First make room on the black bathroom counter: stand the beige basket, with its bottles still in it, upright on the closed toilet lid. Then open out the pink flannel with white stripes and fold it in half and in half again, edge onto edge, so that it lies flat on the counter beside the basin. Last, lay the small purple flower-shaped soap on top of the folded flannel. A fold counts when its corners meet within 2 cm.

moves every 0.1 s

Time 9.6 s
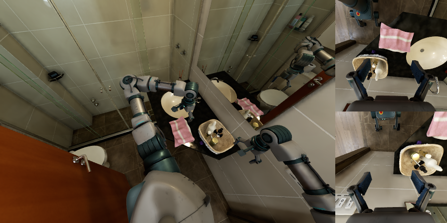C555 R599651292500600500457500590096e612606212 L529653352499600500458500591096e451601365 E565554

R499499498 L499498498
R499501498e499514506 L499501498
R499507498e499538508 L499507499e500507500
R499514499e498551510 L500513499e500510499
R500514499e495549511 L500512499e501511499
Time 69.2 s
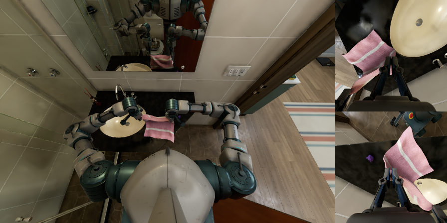C562 R506682330500600509428506431004e586638320 L451682332500600508431494572003e381645293 E500562

hold
hold
R502499499
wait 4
R501491510501500500500 L501491510502500500500e501493506
R501482522503500500500 L501482522503500500500e502482513
R502475533505500500500 L500475533504500500500e505481516
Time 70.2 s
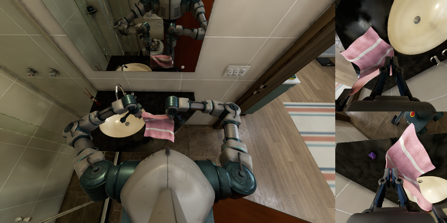C562 R506678335500599510428507431004e585636321 L451678337500599510431493572003e381641296 E500562

R502472539506500500500 L500471539506500500500
R502470541506500500500 L500469541506500500500
R502469542506500500500 L501468541506500500500
R502468542506500499500 L501468541507500500500
R502468542506500499500 L500468541507500500500
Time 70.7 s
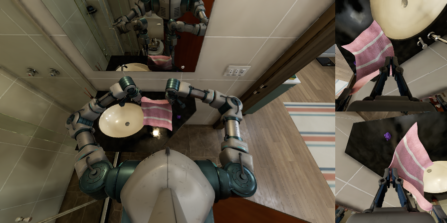C562 R506663358500598520428514432004e582625324 L451663359501598520431486571003e388633305 E500562

R502469541507500500500 L499468541507500500500
R502469541507500500500 L500468541507500500500
R503469542507500499500 L500468541506500500500
R502469541507500499500e484477504 L500468541506500501500
R502469542507501500500 L500469541507500501500e521480516
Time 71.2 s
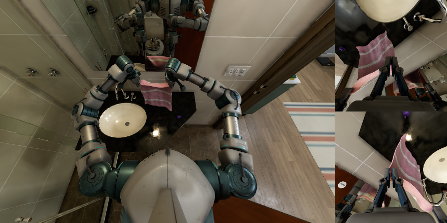C562 R507646381501595530428521434004e575613326 L451646383502596529431480570003e397624314 E500562

R503471539506500500500 L500472538507499500500e519480513
R502485524 L500485524505499500500
R502503505 L499503505
R502518484499501499500 L499518483499500501500
R502528467496501499500 L499527466495500501500
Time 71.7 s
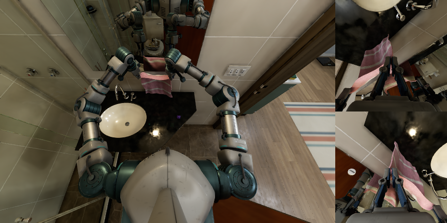C562 R506643389500594533427523435004e571611326 L451643391502594534431477569003e400621316 E500562

R501530458494500500500 L499529457493500501500
R501529456493500500500 L499529454492500501500
R501529456492500499500 L499529454492500501500
R501529456492500499500 L499529455492500501500
R501529455492501500500 L500529455492500501500
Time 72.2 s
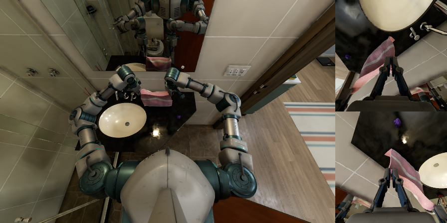C562 R506659367500598522428515433004e579622324 L450659368501598522431485571003e390631308 E500562

R501530456492500500500e508520495 L500529455492500501500
R501532457492500500500e506519495 L499531455492500500500
R501533459493500500500 L499532457493500500500
R501535461494500500500 L499535460494500501500
R501537463494500500500 L500537462494500501500
